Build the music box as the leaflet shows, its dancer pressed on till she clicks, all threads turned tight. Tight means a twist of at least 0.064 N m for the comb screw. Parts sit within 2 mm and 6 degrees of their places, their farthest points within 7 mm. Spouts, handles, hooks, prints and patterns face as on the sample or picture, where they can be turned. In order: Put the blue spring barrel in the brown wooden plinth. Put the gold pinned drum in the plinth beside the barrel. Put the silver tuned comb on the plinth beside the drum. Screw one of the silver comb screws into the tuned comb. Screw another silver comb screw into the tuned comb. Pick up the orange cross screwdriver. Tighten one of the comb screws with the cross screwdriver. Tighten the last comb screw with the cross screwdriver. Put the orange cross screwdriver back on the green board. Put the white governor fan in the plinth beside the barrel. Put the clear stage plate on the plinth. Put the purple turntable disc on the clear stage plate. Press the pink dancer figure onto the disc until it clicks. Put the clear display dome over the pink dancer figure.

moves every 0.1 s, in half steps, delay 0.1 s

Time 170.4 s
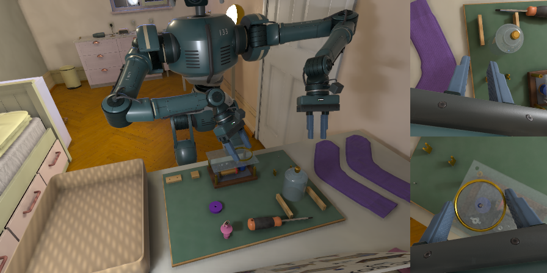C533 R525624409542585470441501419074e429573406 L579602397495586450400499507026e625537483

hold
R500502500499500502500
R500504500498502503500
R500506500
R500510500
R500510500
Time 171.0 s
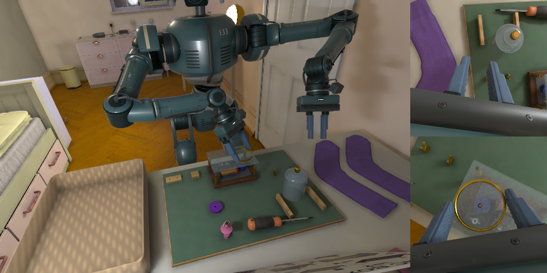C533 R525624409541586469441499420074e430573406 L579602397495586450400499507026e625537483

R500510500
R500512500
R500514500
R500514500
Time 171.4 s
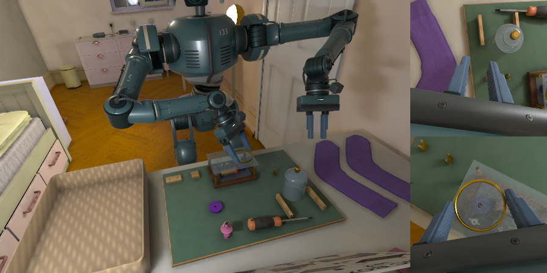C533 R525626409541586469441499420074e430575406 L579602397495586450400499507026e625537483

R500514500
R498514499
R498516499
R500516500
